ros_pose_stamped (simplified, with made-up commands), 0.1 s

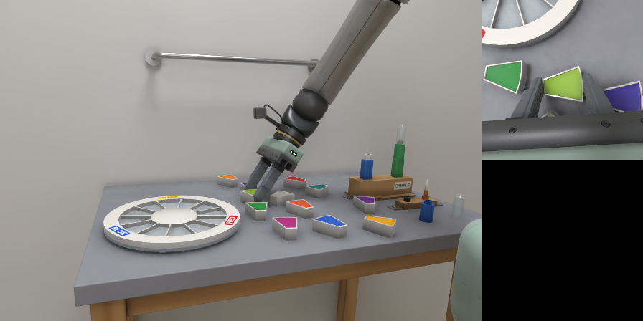R 583 211 810, -2 56 -83, 100 3 -1, 50. Camera -70 452 1009, 94 -30 -19, -30 -95 2
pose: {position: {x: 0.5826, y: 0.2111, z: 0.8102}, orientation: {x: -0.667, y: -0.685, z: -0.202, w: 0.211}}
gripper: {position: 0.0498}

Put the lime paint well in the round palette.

pose: {position: {x: 0.5819, y: 0.2143, z: 0.8282}, orientation: {x: -0.665, y: -0.689, z: -0.200, w: 0.208}}
gripper: {position: 0.0399}
